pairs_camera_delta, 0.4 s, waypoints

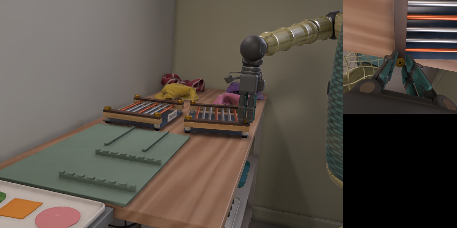R 261 6 1198, -4 97 24, 39 -21 90, 22. Base. Camera 366, 5 -97 -24

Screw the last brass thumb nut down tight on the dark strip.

position x=-1 y=+0 z=+0 rotation rx=-2.0 ry=+45.0 rz=+11.1 grip=-9 | base forward=+0 left=+0 turn_left=+0.0
